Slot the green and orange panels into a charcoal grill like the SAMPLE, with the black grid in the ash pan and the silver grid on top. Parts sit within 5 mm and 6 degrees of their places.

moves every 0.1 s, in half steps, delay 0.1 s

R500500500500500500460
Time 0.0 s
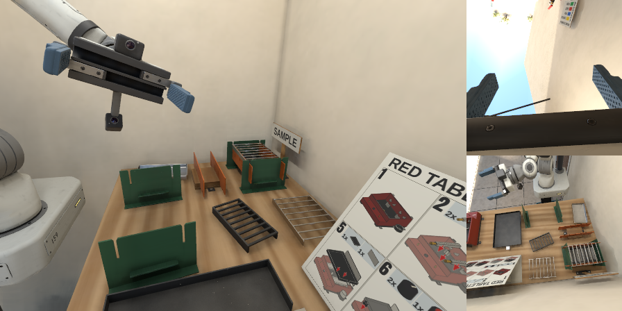C522 R475505304547507412583532546110e369450359

R485516491510508501460
R464544475524520500460
R445566467538528499460
R434580468546534498460
R429582480549538496466
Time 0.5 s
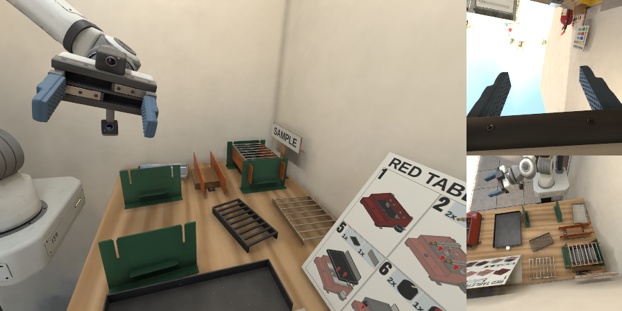C522 R467515300533525409589523539076e369450359

R433584490551538494500
R438582503551538492500
R443578513551536492500
R450574524549536490500
R455568532549538488500
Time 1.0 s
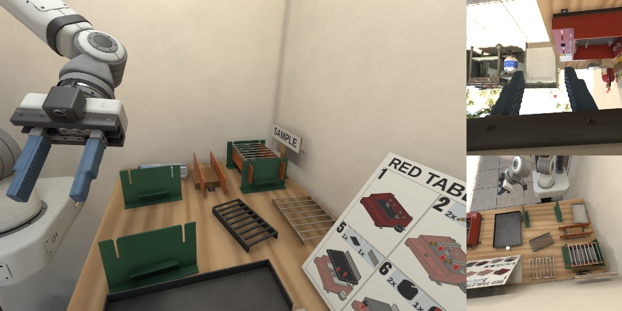C522 R451536299508562422599504513046e368450359

R462564541549538486500
R472558548550536484500
R482550553548536482500
R489544555548538482500
R499538556546538480500
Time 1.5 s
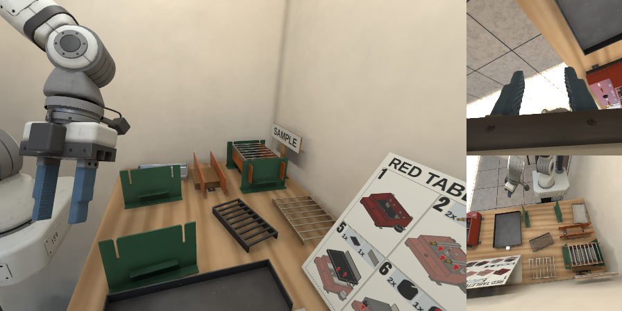C522 R443551311498589455597491479046e367450359

R507532557546538478500
R515524555544538478500
R524518552544538476500
R532514549542540475500
R538508543540540473500
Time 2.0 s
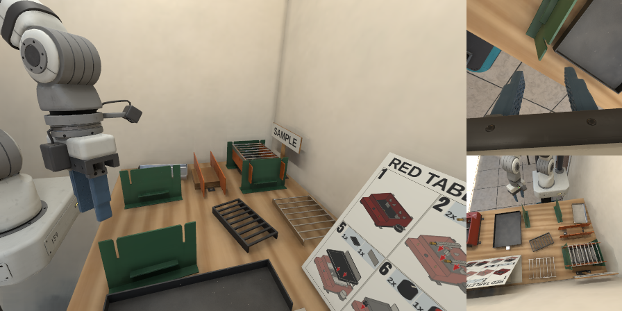C522 R447558325509599492581488442046e368450358

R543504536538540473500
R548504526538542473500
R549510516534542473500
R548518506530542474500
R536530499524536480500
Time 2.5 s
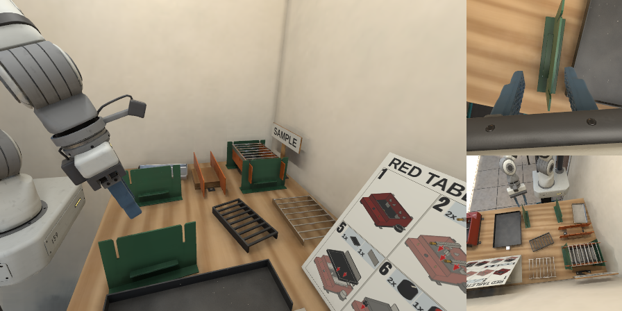C522 R459560332534593516551496414046e371450357

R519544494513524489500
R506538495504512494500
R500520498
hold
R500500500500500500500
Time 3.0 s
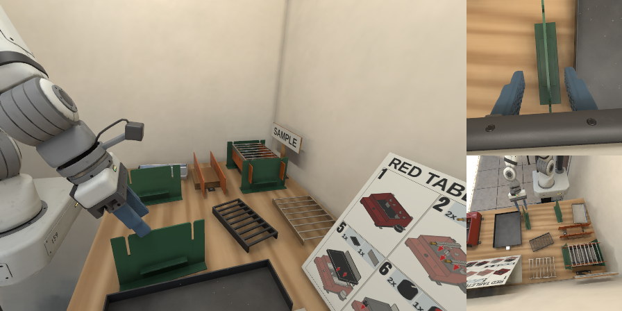C522 R462568331544588518537500407046e377451353

R500498500
hold
R512498505
R535498513
R555498519
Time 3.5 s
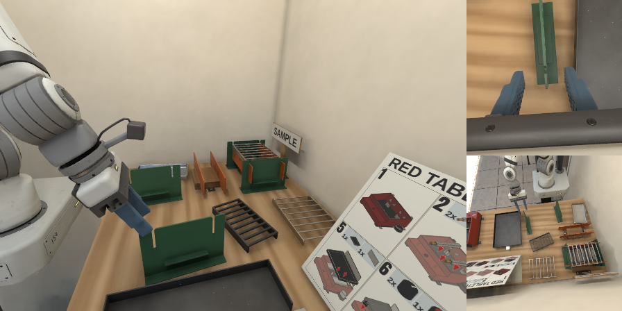C522 R464568332544588518537500407046e378451353

R558498521500502500500
R545498518
R521498510
hold
hold
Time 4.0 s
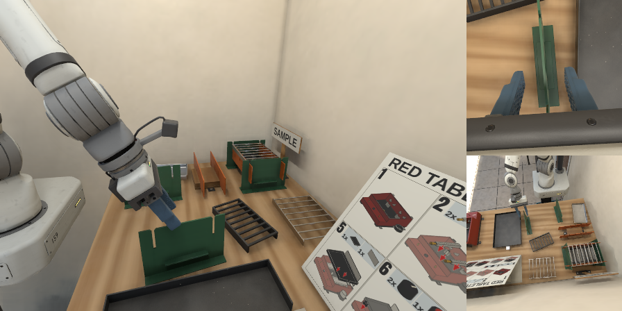C522 R475567336543588517536500407046e385453351

hold
R514498505
R523498510500498500500
R519500508
hold
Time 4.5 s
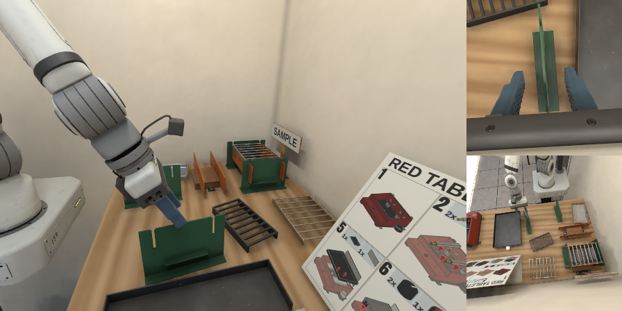C522 R478567337544588517537500407046e386453351

hold
hold
hold
R504514502502500500490
R508530505
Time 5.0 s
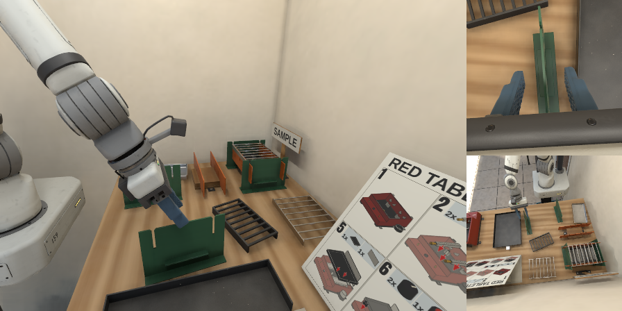C522 R478567337544588518537500407046e387453351

R510538505
R510536505
R508534505
R508532505
R506520502
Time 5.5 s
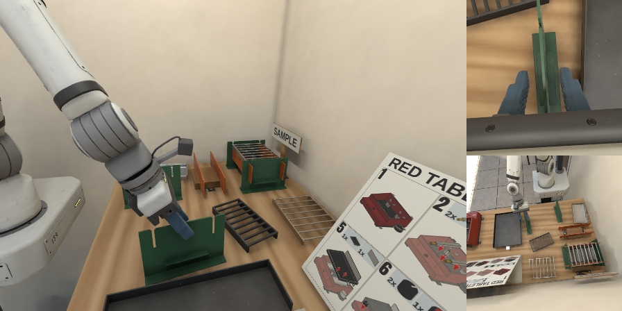C522 R480577338543588518537501407036e395455349

hold
hold
R500498500500502500464
hold
hold
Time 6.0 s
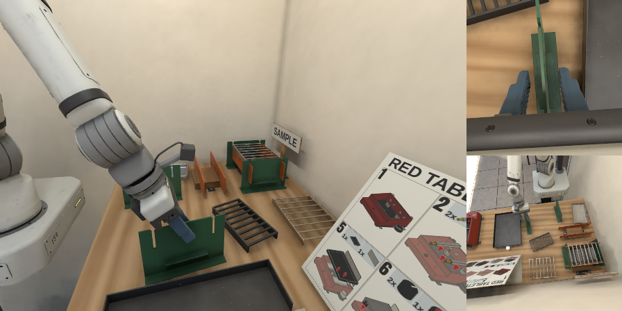C522 R481578338544588518536501407029e397456348

hold
hold
hold
hold
hold
R498480502
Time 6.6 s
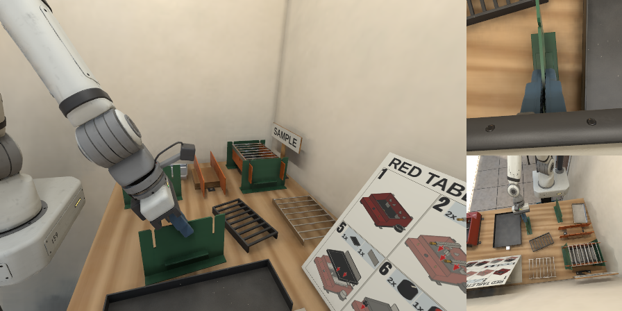C522 R481578338544588518536501407003e397456348

R494458503
R481440512
R464438525
R444452539498502500500
R432474546
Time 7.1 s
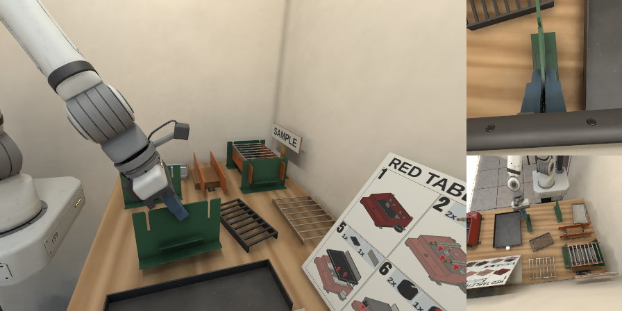C522 R477568341543588518536501407003e386453352

R434506545500502500500
R447530536
R466542523
R481538514
R492522505
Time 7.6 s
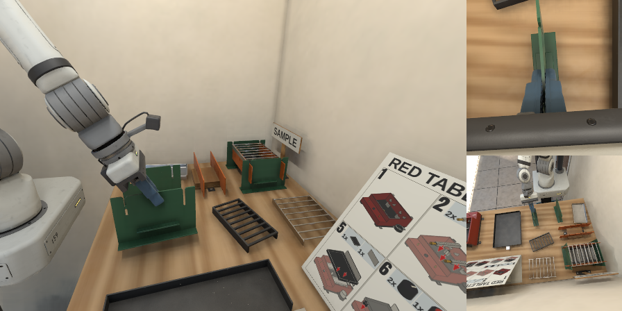C522 R463570351544588516535500406003e374451357

hold
hold
R500498500
R500500500
R500508502
R500514502
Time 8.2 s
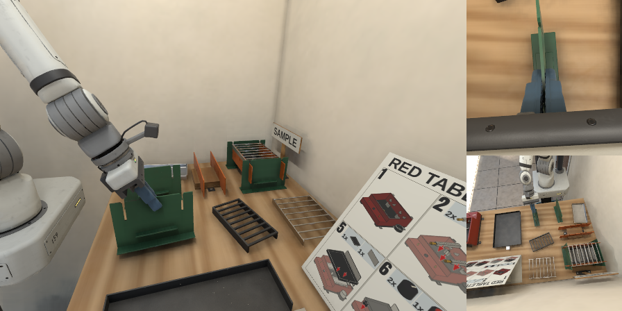C522 R462573352544588517535500406003e376451357

R500518500
R500516500
R498514500
R498510500
R498506500
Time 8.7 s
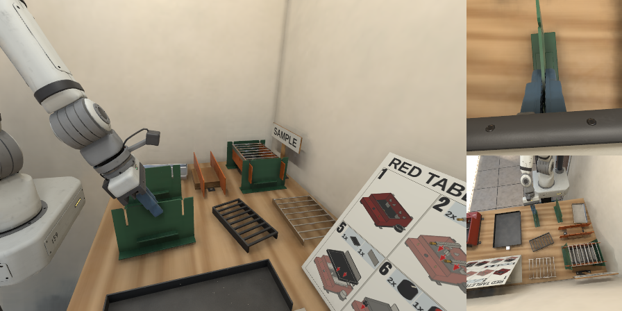C522 R462577352544588517535500406003e380451356

R500502500
hold
hold
R500502500500502500521
hold
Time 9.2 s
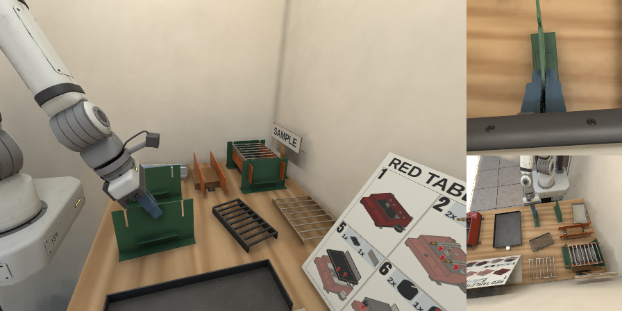C522 R462578352544588517535500406003e381452356

R500502500500500500500
hold
hold
hold
R496488500
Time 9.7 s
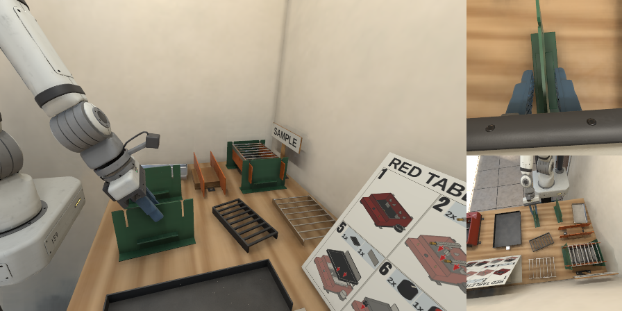C522 R462579352544588516534500406024e382452355

R492468497
R491450507500494500500
R497440530500482500500
R513448559500468500503
R529464587500456500500
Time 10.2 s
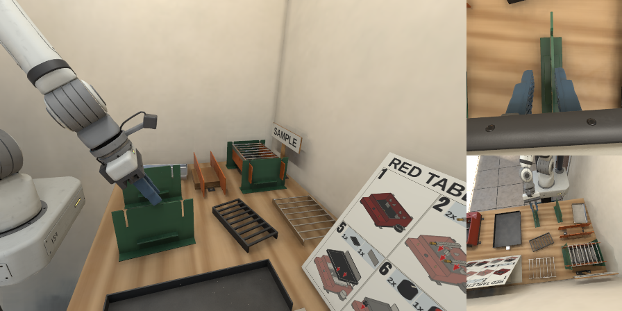C522 R461568356543588520542500409024e372450358

R539478604500450502500
R541486610500446500500
R541490610502446500500
R541492610502444500500
R541496610502444500500
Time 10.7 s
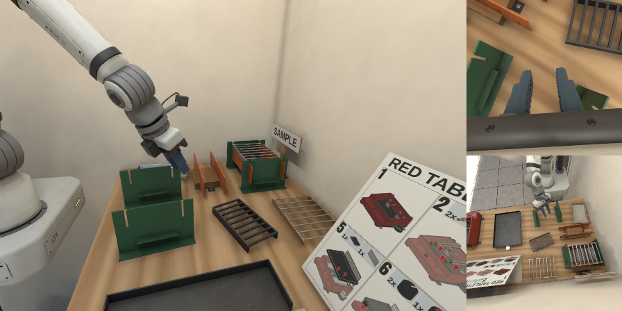C522 R471563383529589536578500437027e380451360

R539498610502444500500
R539502608502446500500
R539506608502446498500
R539518606502446498500
R538530602504448500500
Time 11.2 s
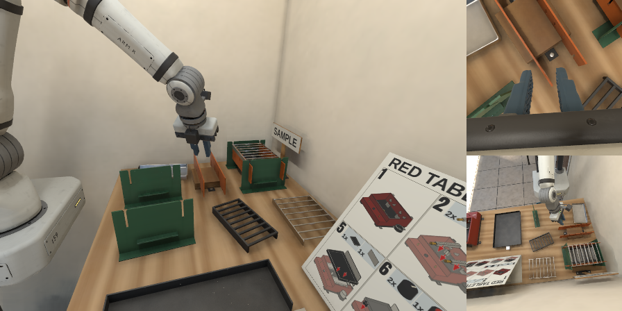C522 R481564411508589545598500482027e399457367

R536544595502450500500
R533558587502454500500
R526560574502462500500
R519550556502472500500
R513532535502482498500
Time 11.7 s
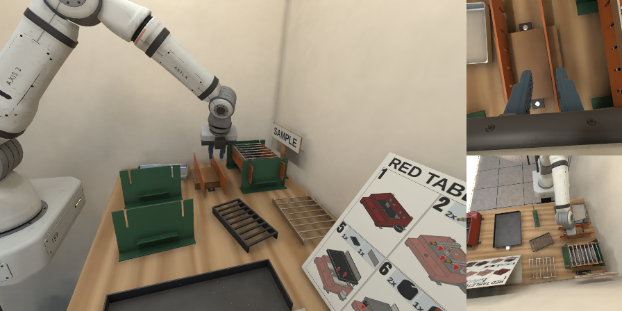C522 R489577433489588545598501521027e421470379

R505514514
hold
hold
R500500500
R500508504
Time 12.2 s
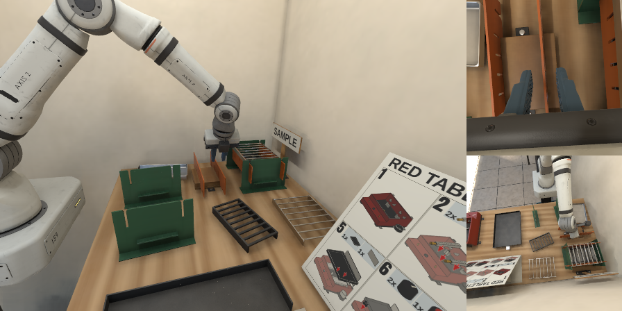C522 R490579436487588545596500527027e425474382

R495520508
R493530509
R495534510
R497532510
R497532510
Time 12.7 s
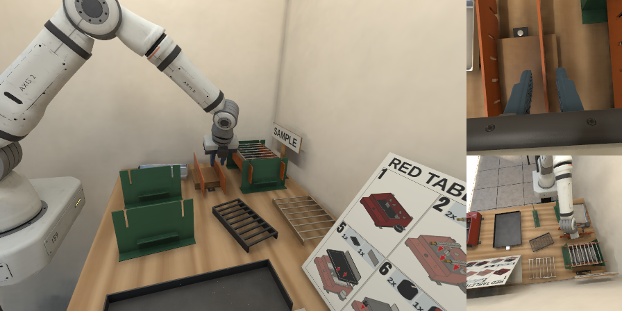C522 R489586438487588545596500527027e427476384

R497524508
hold
R498502500
R498500500500500500473
hold
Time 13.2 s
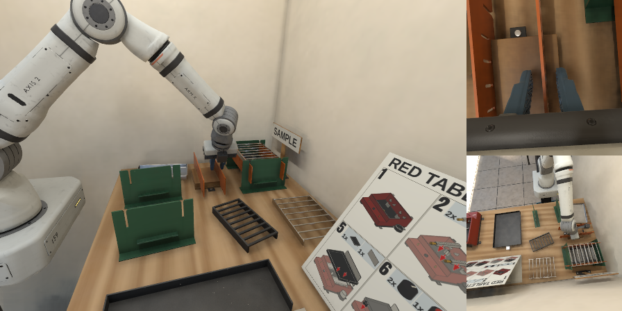C522 R488590439487588546596500527027e429478386

hold
hold
hold
hold
hold
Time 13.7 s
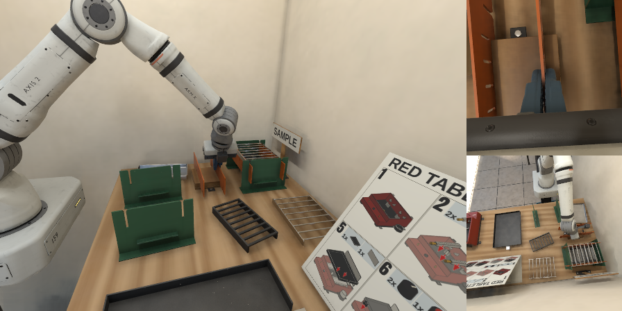C522 R488590439487588545596500527003e429478386

hold
R500474498
R498446496
R492422479
R483416462500498502500
R478412446
